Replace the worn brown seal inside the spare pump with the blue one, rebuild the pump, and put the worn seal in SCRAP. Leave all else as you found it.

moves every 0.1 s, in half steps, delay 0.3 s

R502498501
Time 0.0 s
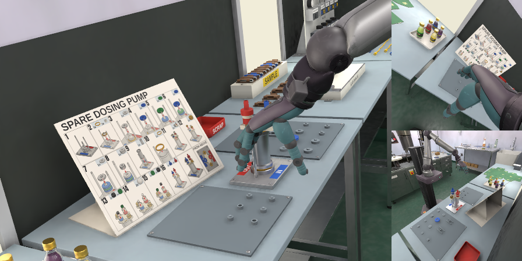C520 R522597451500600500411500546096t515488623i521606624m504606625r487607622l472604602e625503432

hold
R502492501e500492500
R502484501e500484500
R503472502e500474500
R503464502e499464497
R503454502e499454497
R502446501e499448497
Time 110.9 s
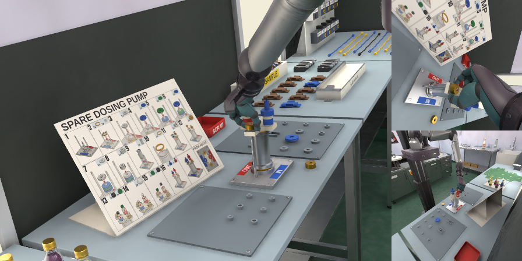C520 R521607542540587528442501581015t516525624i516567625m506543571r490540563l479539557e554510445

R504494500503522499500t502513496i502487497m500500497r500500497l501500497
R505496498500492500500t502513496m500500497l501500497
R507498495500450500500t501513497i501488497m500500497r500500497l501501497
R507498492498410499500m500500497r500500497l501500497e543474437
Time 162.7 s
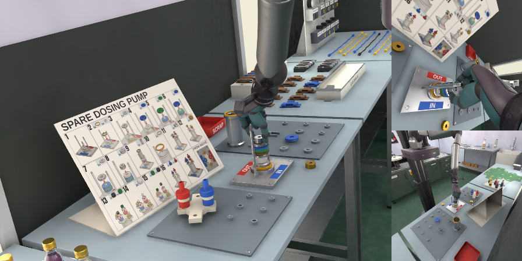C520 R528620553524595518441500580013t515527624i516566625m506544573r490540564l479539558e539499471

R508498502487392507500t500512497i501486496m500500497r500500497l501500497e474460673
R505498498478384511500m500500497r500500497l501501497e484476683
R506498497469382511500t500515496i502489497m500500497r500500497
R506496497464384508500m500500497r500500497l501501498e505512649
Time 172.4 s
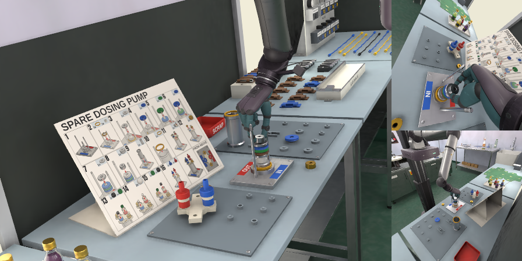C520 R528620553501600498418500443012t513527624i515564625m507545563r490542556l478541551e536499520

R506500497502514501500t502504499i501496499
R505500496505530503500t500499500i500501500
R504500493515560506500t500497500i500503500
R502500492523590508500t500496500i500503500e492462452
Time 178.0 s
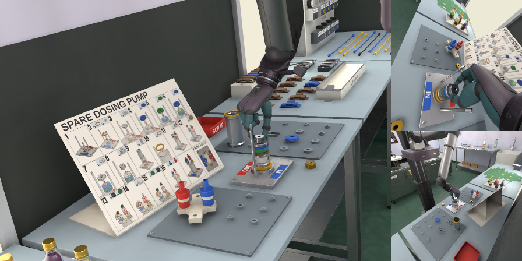C520 R528619553500600499415500447014t514526624i515565625m507544564r490541557l478540551e537496523

R505502496532616499500e485486373
R504502497532618495500e489500328
R503500499530622491500t501501500i500501501m499500507r500500506l501499506e501514302
R502498501524624490500t500501500i500499501m499500510r500500509l501499507
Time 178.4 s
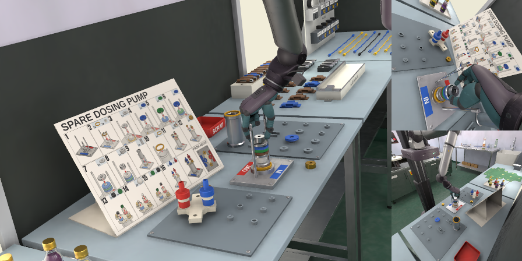C520 R527619552499599512400500494019t515521624i515566624m507543564r490540558l478540552e535491512

R502498501516624491500i500498501
R503500495507598495500t500503500i500499500r500501503
R501500489503560499500t501509499i501494499m500501499r500501499l500501500
R500500491500524500500t500505500i500498500m500501500r499500500l500500501
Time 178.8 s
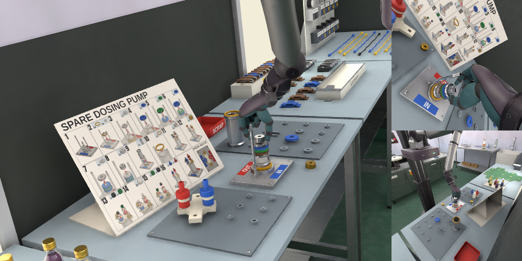C520 R528620554516596523418500557018t515521624i515567625m506543572r490540565l479539558e536494483

R504498497500496500500t500504500i500501500m500500501
R506500501499460502500t500501500i500495499m500500501e482466563
R508498502496424503500t501507498i501489497m500500498r500500498l500500498
R508498502489398508500t501512497i502484496m500500497r501500497l501500497e471454662
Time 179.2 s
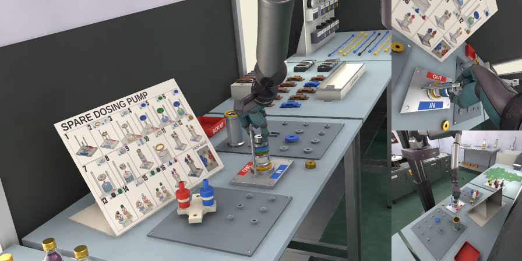C520 R528620553524595518441500580014t515526624i515566626m506544573r490540566l479539559e539498471

R507498499481386510500i502487496m500500497e481472681
R506498497471384511500t499515496i502488496m500500497r500500497l501501497e494490679
R505498498466384509500t498515496m500500497r500500497
R507496499463384505500m500500497r500500497l500500498e512514645
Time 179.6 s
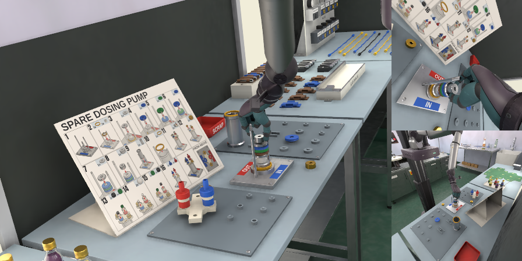C520 R528620554515596524414501551012t517526624i516563625m506543571r490540564l479539558e535492492

R506496501462380498500m500500497r500500497l500500498
R508496502467384493500e513536585
R511498501475410491500t501515496m500500497r500501497l500501498e509534550
R509498500486442492500
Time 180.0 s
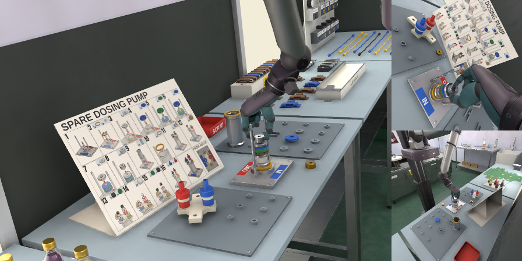C520 R528620553500599515400501498013t515525624i516562625m506544568r490540561l479540555e535492511

R509498500
R507498499496488498500t502514497m500501498r499501499l500501499
hold
hold
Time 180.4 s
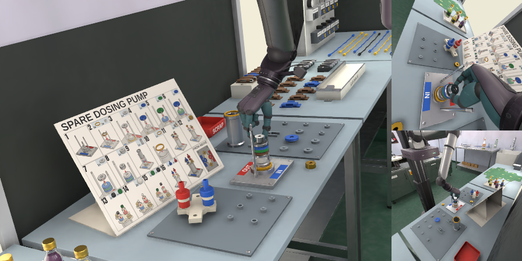C520 R528620553500600499416500445012t514527624i516564625m506544565r490541557l479541552e536497522

Rt503513497i502486496r500501499l500501499
Rt503511497i502487496
R505498498502510501500t501505499i501494499
R505498496505524503500t500499500i500501500r500499501l500499501
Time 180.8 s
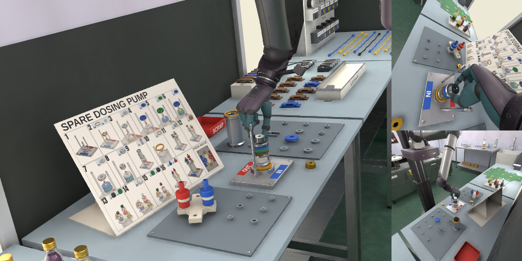C520 R528620553501600498418500443012t514528624i515565625m506545563r490542556l478542551e537498522

R504498493512554507500t500497500i500502500
R502498492520586509500t500497500i500503500e492464459
R499500493527608505500e489468428
R501500494530614503500t501499500
R503500495531616497500
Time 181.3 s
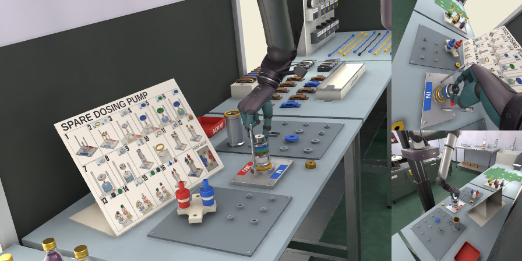C520 R528619552499600502409499458016t513525624i515566625m506545563r490541557l478541552e536494520

R502498496531618494500
R503498499526620489500t503502500i500499500m500499511r500499509l501498508e505506323
R503500499519620490500t503507499i501495499r500499508l501498507
R502500496511612492500t502512498i501490498m500500505r500500504l501499503
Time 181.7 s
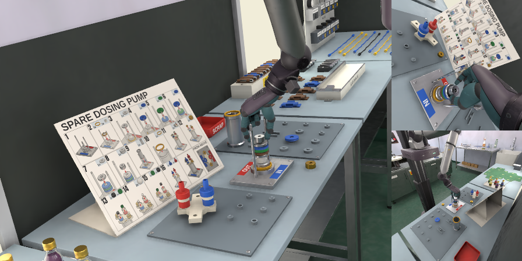C520 R527620552502599516401500510020t513522624i515568625m506545563r490541557l478541552e535491509

R499500490506582497500t502515497i502487496m500500497r500500497l501501497
Rm500500497r500500497l501501497
R498498492499514502500t503512497i501489497m500500497r500500497l501500498
R500498496499486502500i501487497m500500497r500500497l500500498
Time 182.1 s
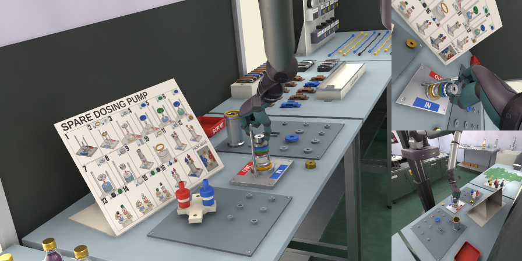C520 R529620554521595522427500568013t514526624i516564625m506543572r490540564l479539558e536494482

R503498499496450503500t505510498m500500497l500500498e476452599
R503498499495416504500m500500497r500501497l500500498
R502498496486394508500
R503498495478386511500t500511497m500501498l500501498e490470690
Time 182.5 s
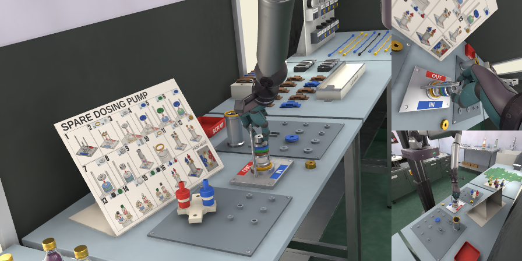C520 R529620553524595519439500580010t512529623i515565625m507544568r490540560l479540555e538498473

R503498495469386511500
R505498496466388509500t500512497m500501498r500501499e510508649
R504496497464388503500e513518619
R506498497463384496500e513534589
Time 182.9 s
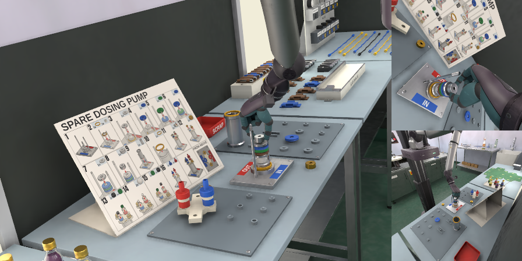C520 R528619554512596524408501540011t516527624i515563625m507544565r490541558l479540552e534490497

R508498498468390492500t504514497i502491497r499501499l500501499
R511498497478416490500
Rt503508498i501495498r500501500
R510498494496490498500t501500500i500498500r501500501l500499501
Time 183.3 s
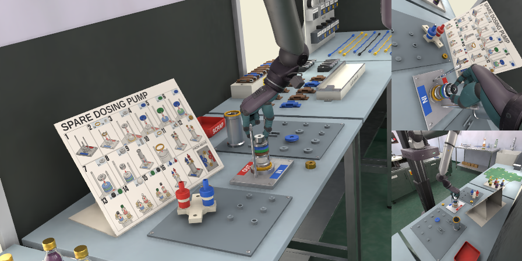C520 R527619554498600509402500479012t512526624i515561625m507545563r490542557l478541551e536492518

R509500491505528503500t500497500i500499500r501499501
R505500491515568506500t500495500i500501499r500499500e495474472
R502500492524596506500t501496500i501501499e490468447
R500500496529610505500e487474415
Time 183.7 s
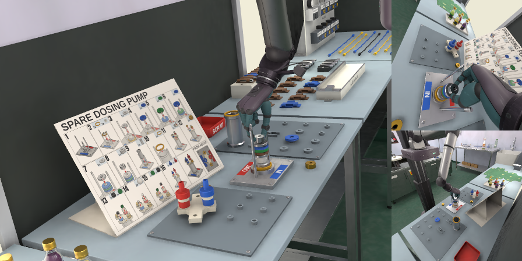C520 R528619553500600499416500447013t512527624i515565625m507545563r490542556l478542551e537496523

R503502495532616499500i500501500e484490366
R504502497531618494500e488504325
R503500499531622489500t503501500i499500501m500499508r500499507l501498506
R504498502525626488500t503504500m499499511r500499509l501498508
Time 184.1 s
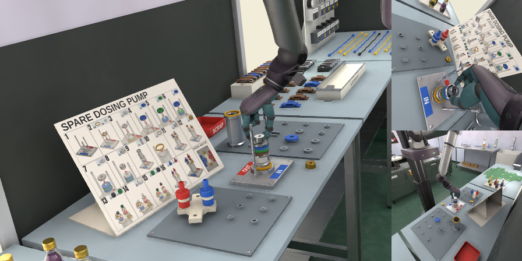C520 R527619552499599512400499494020t512521624i516566624m507545563r490541557l478541552e535491512

R504498500516624491500t503509499i501495499m499499508r500500506l501499505
R504500493507598495500t502515498i502489497m500501500r499501499l500501499
R500500488503560499500t502515497i502489497m500500497r500500497l501501497
R499500490500524500500t502514497i501489497m500500497r500500497
